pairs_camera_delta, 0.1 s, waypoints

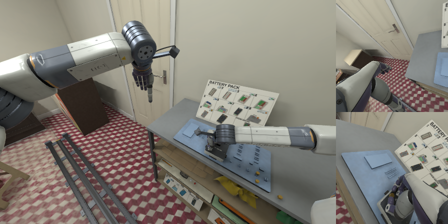R 229 187 630, 0 82 57, 20 -56 80, 7, tips 18 31 106, 18 63 108, 6 43 72, -10 40 63, -22 40 57. L -83 -82 490, 0 81 58, 23 57 -79, 96, tips 15 12 123, 21 -106 124, 4 -106 125, -13 -107 122, -28 -104 102. Base. Camera 560, 0 -81 -58

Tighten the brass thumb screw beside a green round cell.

R: position x=+0 y=-1 z=+0 rotation rx=+0.5 ry=-14.6 rz=-9.6 grip=+1 thumb thumb_x=+0 thumb_y=-1 thumb_z=+0 index index_x=+1 index_y=+0 index_z=+0 middle middle_x=+0 middle_y=+0 middle_z=+2 ring ring_x=+0 ring_y=+0 ring_z=+2 little little_x=+1 little_y=+0 little_z=+0 | L: position x=+0 y=+0 z=+0 | base forward=+0 left=+0 turn_left=+0.0
